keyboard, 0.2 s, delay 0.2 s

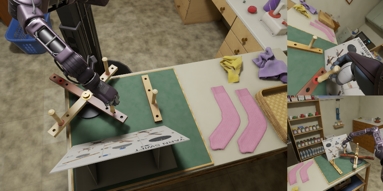R -102 635 348, 0 100 0, 92 0 -39, 10, tips 12 28 104, 20 51 105, 5 51 105, -8 35 47, -18 35 43. Base. Camera 1678, 4 86 51, 100 -4 0

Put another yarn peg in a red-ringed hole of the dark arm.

> d2 f1 s1 x10
